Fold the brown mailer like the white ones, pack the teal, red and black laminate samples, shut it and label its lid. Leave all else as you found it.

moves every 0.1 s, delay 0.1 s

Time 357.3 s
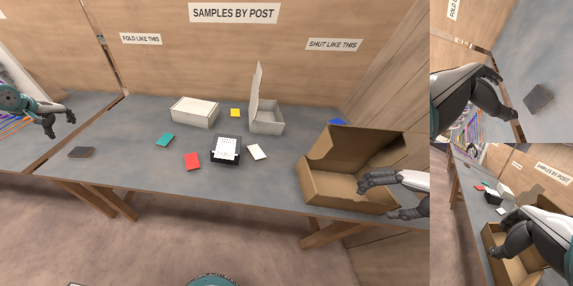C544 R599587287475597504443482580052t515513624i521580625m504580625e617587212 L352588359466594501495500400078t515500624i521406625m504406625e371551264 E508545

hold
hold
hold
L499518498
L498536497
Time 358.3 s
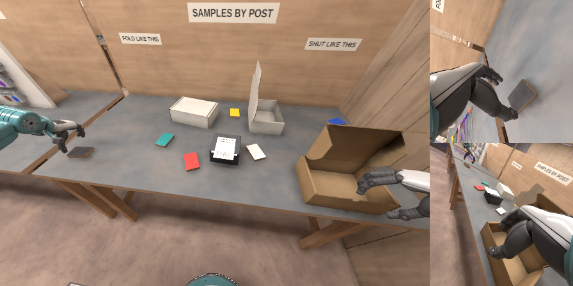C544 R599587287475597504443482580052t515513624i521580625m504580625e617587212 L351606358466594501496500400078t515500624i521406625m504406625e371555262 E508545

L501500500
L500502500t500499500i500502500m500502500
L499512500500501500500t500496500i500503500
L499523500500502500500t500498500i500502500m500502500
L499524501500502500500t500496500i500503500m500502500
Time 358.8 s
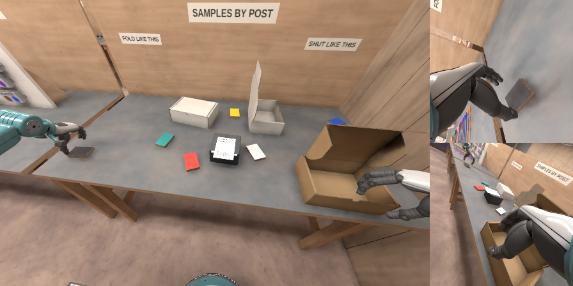C544 R599587287475597504443482580052t515513624i521580625m504580625e617587212 L350610358466594502495500400075t515498624i521408625m504408625e371556262 E508545

L499519501t501489500i500507500m500505500
L500514500t500499500i500501500m500501500
L500512499t500492500i500505500m500504500
L500507499t500504500i500499500m500501500
L500502500
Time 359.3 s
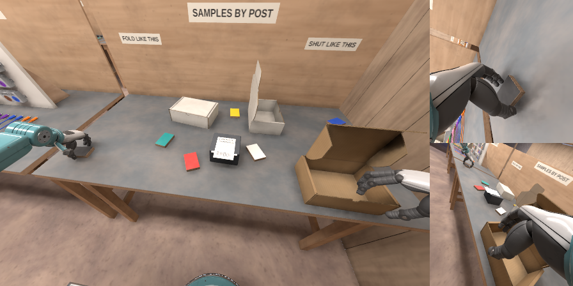C544 R599587287475597504443482580052t515513624i521580625m504580625e617587212 L350619358466594502494500400064t515491625i521413625m504411625e372560263 E508545

Lt500504500i500498500
Lt500497500i500503500m500503500
Lt500490500i500509500m500508500
Lt500488500i500512500m500512500
Lt500489500i500511500m500512500
Lt500495500i500503500m500501500
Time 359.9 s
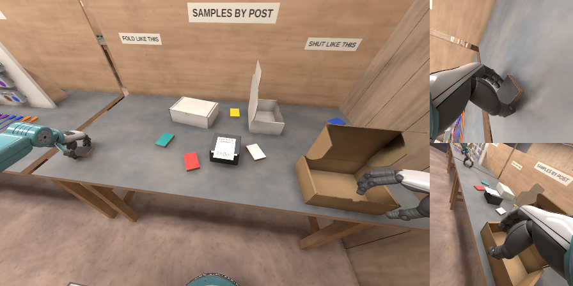C544 R599587287475597504443482580052t515513624i521580625m504580625e617587212 L350619358466594502494500400053t515487625i521419625m504419625e372560263 E508545

Lt501481497i500510499m500502499
Lt502467492i499518496m500506498
Lt503466491i499521496m500509498
Lt503464490i499525494m500514497
Li500526494
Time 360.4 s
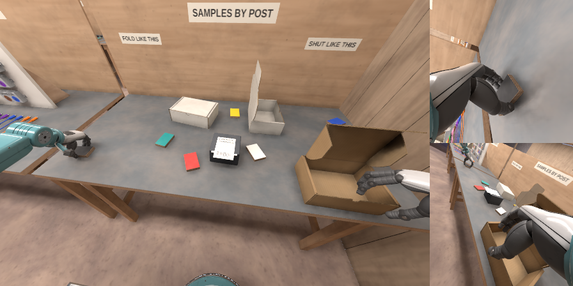C544 R599587287475597504443482580052t515513624i521580625m504580625e617587212 L350619358466594502494500400049t515484624i521420626m504420625e372560263 E508545

hold
Lt503465490
Lt503466490i499524494m500513497
Lt503467491i499523495m500512497
Lt503468491
L500498500t503469492i499522495
L500487500i499521496m500511498
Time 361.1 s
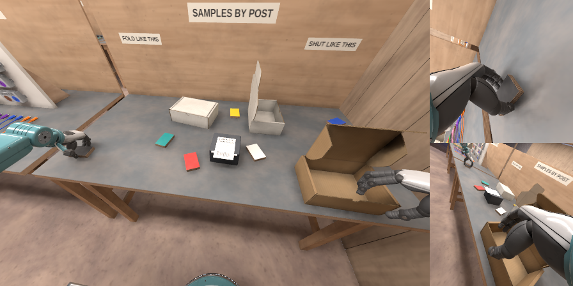C544 R599587287475597504443482580052t515513624i521580625m504580625e617587212 L350619358466594502494500400049t515485624i521421625m504421625e372560263 E508545

L500474500t503470493
L500465499
L502462498
L504460494
L507460490
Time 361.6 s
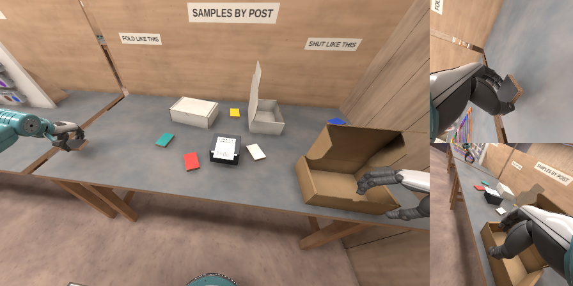C544 R599587287475597504443482580052t515513624i521580625m504580625e617587212 L351605358466594502494500400049t516485624i521421625m504421625e370554261 E508545

L508460488
L509463488
L506477492
L502492497
hold
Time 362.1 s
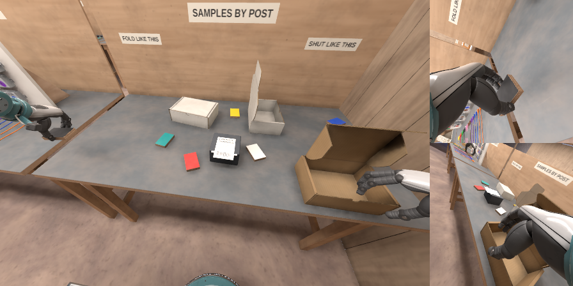C544 R599587287475597504443482580052t515513624i521580625m504580625e617587212 L354587352465594502494500400049t516485624i521421625m504421625e367543256 E508545

Lt502471493
B500499500
B500492500
B499479500
B499464500
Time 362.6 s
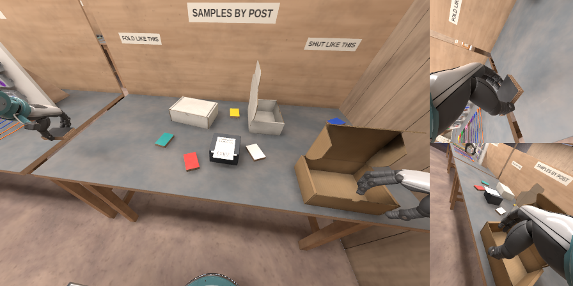C544 R599587287475597504443482580052t515513624i521580625m504580625e618587212 L355587352466594502494500400049t516485624i521421625m504421625e368543255 E508545

B499453500
B499445500
B499442500
B499443500
B499448500
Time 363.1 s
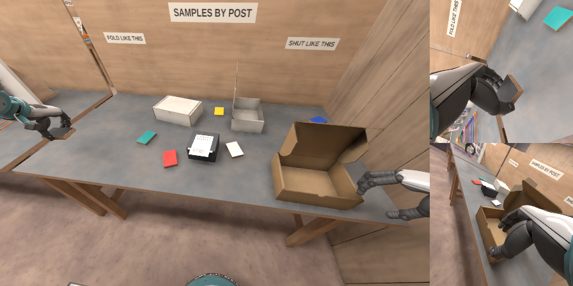C544 R599587287475597504443482580052t515513624i521580625m504580625e617587212 L354587352466594502494500400049t516485624i521421625m504421625e367543256 E508545

B499457500
B499469501
B500483501
hold
L498502501
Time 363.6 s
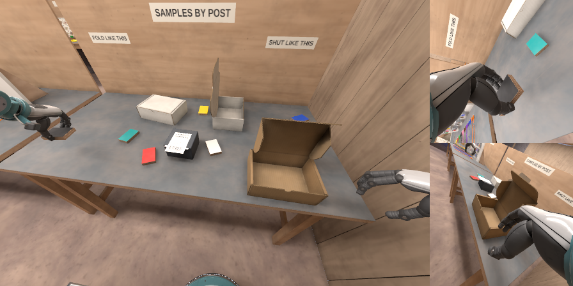C544 R599587287474597504443482580052t515513624i521580625m504580625e617587212 L354586352465594502494500400049t516485624i521421625m504421625e366543256 E508545

hold
hold
hold
hold
hold
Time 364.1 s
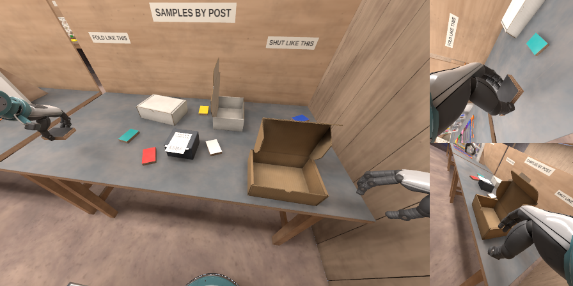C544 R599587287475597504443482580052t515513624i521580625m504580625e617587212 L354587352466594502494500400049t516485624i521421625m504421625e367543256 E508545

L523500494500507500500
L546500488500514500500
L555500485500516500500
L555501485500517500500
L555502486500518500500
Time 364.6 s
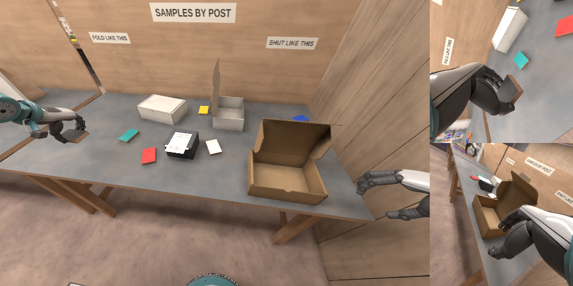C544 R599587287475597504443482580052t515513624i521580625m504580625e617587212 L373587348466594509475500403049t516485624i521421625m504421625e366536251 E508545

L556501486500518499500
L556501485499518499500
L555501486499518499500
L555501486500518499500
L555500486500518500500
